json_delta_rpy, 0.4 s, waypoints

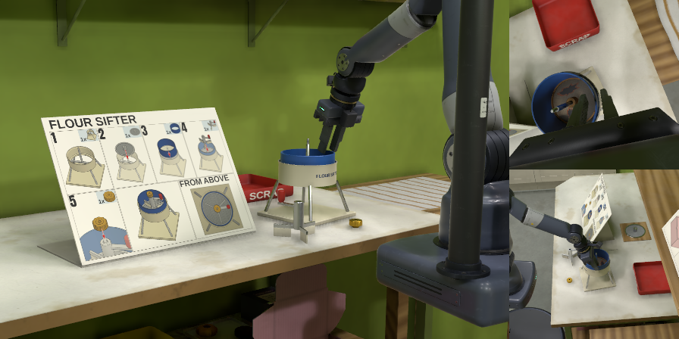R 517 36 165, 40 3 -92, 10 -100 1, 26. Base. Camera -968 1071 408, 86 -48 -16, -49 -87 1

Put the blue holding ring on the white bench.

{"arm": {"position": {"x": -0.6, "y": 0.0, "z": -9.3}, "rotation": {"roll": 0.0, "pitch": 0.0, "yaw": 0.1}}}
